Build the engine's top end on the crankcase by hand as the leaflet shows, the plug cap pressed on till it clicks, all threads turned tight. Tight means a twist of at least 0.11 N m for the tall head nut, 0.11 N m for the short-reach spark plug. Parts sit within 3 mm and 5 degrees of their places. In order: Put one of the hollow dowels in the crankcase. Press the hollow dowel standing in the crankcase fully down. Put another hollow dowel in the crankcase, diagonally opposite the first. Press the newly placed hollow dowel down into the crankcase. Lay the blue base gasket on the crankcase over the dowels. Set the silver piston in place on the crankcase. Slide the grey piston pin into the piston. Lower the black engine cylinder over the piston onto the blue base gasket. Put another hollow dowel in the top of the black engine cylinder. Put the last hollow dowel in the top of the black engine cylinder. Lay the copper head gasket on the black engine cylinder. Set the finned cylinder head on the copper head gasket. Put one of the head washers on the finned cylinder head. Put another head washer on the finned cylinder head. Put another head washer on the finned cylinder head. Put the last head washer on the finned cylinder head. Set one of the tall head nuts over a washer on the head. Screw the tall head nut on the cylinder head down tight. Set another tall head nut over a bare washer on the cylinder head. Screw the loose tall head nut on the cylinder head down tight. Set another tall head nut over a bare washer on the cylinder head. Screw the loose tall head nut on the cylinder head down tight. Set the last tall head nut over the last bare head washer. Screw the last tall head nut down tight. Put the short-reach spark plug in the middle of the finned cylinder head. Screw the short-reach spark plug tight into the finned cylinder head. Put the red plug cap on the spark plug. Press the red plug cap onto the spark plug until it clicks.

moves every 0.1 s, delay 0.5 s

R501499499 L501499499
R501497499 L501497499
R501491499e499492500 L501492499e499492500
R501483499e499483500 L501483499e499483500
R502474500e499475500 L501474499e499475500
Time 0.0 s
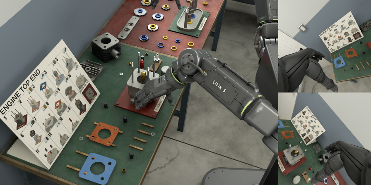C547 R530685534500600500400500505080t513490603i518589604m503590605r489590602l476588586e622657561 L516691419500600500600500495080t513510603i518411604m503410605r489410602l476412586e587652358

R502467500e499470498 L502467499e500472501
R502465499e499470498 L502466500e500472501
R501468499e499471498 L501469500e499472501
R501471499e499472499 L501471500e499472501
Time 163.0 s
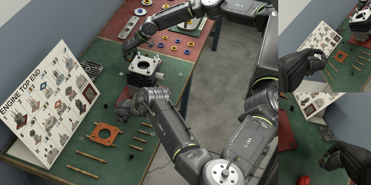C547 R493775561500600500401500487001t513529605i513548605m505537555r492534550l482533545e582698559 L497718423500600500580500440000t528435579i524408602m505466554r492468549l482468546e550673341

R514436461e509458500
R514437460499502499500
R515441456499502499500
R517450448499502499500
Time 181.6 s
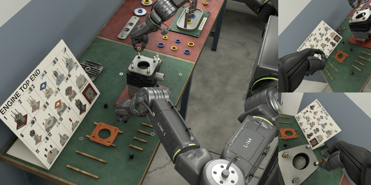C547 R504725521499600499400499495002t513528605i514547606m506537554r491535548l482534544e589661563 L497718423500600500580500440000t528435579i524408602m505466554r492468549l482468546e550673341

Rt500509498
R502500500
hold
hold
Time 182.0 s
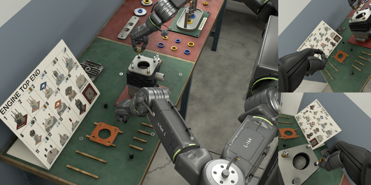C547 R504727521498600499400498495002t515528605i514547606m506537554r491535548l482534544e588662563 L497718423500600500580500440000t528435579i524408602m505466554r492468549l482468546e550673341

R501506500500500501500
R501511500
R501514500
R502513500
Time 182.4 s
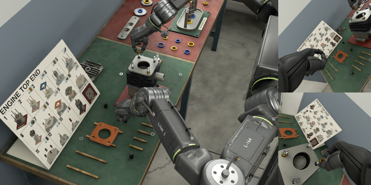C547 R504727521498600499400498495002t514528605i514547606m506537554r491535548l482534544e588662563 L497718423500600500580500440000t528435579i524408602m505466554r492468549l482468546e550673341

R502511500
R502509500
hold
R501503500
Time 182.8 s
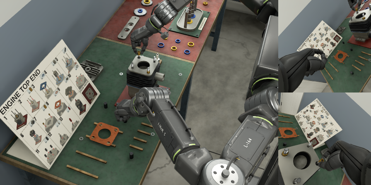C547 R504729521497600500400497495002t514528605i514547606m506537554r491535548l482534544e588663563 L497718423500600500580500440000t528435579i524408602m505466554r492468549l482468546e550673341

hold
hold
Rt500507498i500493498
Rt500502499i500498499
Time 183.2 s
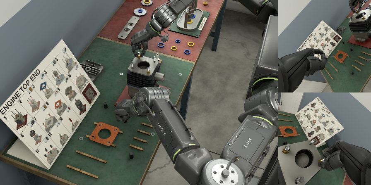C547 R504733521497600499400497495002t514528605i514547606m506537554r491535548l482534544e587665564 L497718423500600500580500440000t528435579i524408602m505466554r492468549l482468546e550673341

Rt500499500i501500500
Rt500499500i500501500
Rt500498500i500502500
Rt501497500i500502500
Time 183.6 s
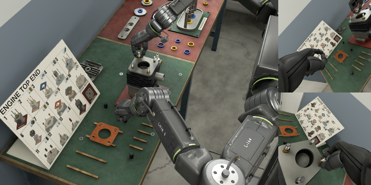C547 R504734521497600499400497495002t514528605i514547606m506537554r491535548l482534544e587666564 L497718423500600500580500440000t528435579i524408602m505466554r492468549l482468546e550673341

Rt500494500i499506500m500500501r500500501l500500501
Rt500490499i499510499m500500502r500500503l500499503
Rt499490499i499508499m500499506
Rr500500503l501498503
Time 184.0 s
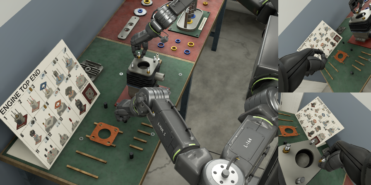C547 R504734521497600499400497495004t513526605i514549606m506537554r491535548l482534544e587666564 L497718423500600500580500440000t528435579i524408602m505466554r492468549l482468546e550673341

Rt500501500m499500505r500500503l501499502
Rt500504500r500500502l501499502
Rr500500502l500500501
R501496501m500500501l500500501
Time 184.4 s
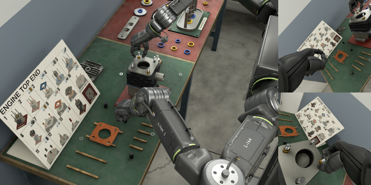C547 R504734521497600499400497495015t513519605i513557605m506537555r492535550l482533546e587666564 L497718423500600500580500440000t528435579i524408602m505466554r492468549l482468546e550673341

R501494501
R502494500r500499501l500501501
R502496500
hold
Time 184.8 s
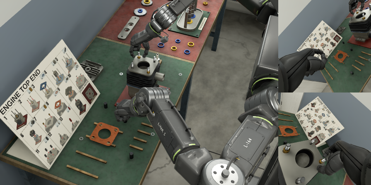C547 R504734521497600499400497495017t513518604i513560605m505537561r492535553l482532548e587666564 L497718423500600500580500440000t528435579i524408602m505466554r492468549l482468546e550673341

hold
hold
hold
hold
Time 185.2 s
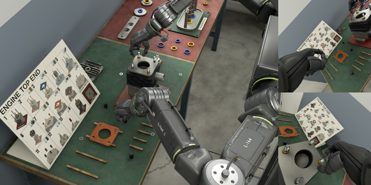C547 R504732521497600499400497495016t513519604i513560605m505536562r492535555l482532550e587665564 L497718423500600500580500440000t528435579i524408602m505466554r492468549l482468546e550673341

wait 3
Lt499501502
Lt499511512i497501501m500500501
Lt495536526i493502502m500499504r500500501
Lt490559524i491503502m501500505r500499504l500500501
Lt487562511i492503501m501498507l500499502
Lt489543500m500499504l501500502
Lt494522496m500498503r500499503l501499503
hold
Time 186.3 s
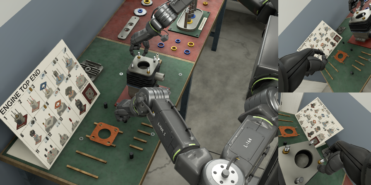C547 R504732521497600499400497495016t513519604i513560605m505536562r492534555l482533550e588665564 L497718423500600500580500440000t527441586i522408602m505466554r492468549l482468546e550673341

Ll500499501
hold
hold
hold
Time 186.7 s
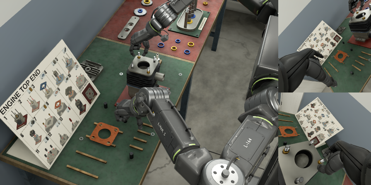C547 R504732521497600499400497495016t513519604i513560605m505536562r492534555l482533550e588665564 L497718423500600500580500440055t514506605i513411604m505464561r492467553l482468548e550673341

R502488501 L496508506500499500500t500492500i500509500
R505477503e508487502 L490518513500498500500t500488497i500516492
R519472514500502500500e523483510 L481531522500496500500t500484490i500517487
R536475526500503500500 L475541529500494500500t500487488i500511489
R549480537500505499500 L472547534500493501500t500489491i500510495
R556483542499506499500 L471550538500493501500t500491496i500503499
